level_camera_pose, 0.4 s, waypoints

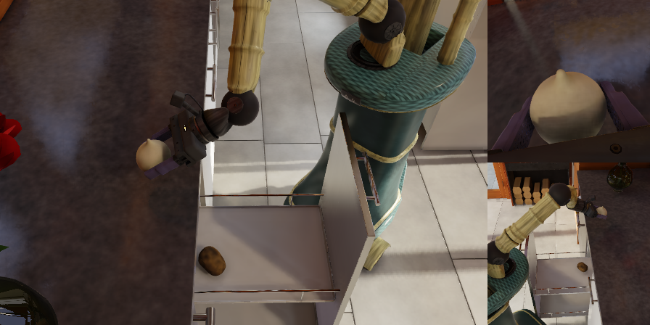R -191 717 644, -85 49 -19, -21 0 98, 73. Camera 1218, 1 75 66, 100 -1 0
R452679411415549481479500598073

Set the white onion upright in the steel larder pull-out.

R490683412422550463457500590067
